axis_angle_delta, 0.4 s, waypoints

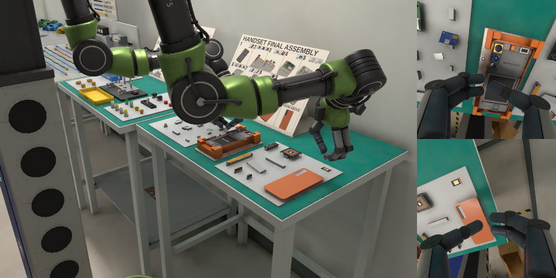R 484 -337 93, 0 0 -100, -26 -97 0, 10, tips 0 -14 129, 12 13 131, -12 13 131. L 464 29 48, 0 0 -100, 11 -99 0, 6, tips 0 12 130, 12 -11 130, -12 -10 130. Base. Camera -229 -817 527, 54 73 -43, 80 -60 -2

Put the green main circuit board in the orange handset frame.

right position: 0.0 0.0 0.0; gripper: 1.0; thumb: 0.0 0.0 0.0; index: 0.0 -0.1 0.0; middle: 0.0 -0.1 0.0
left position: 1.2 2.1 -0.2; rotation: 0.00 0.00 -1.00 27.6; gripper: 0.6; thumb: 0.0 0.0 0.0; index: 0.0 0.0 0.0; middle: 0.0 0.1 0.0
base: 0.0 0.0 0.0
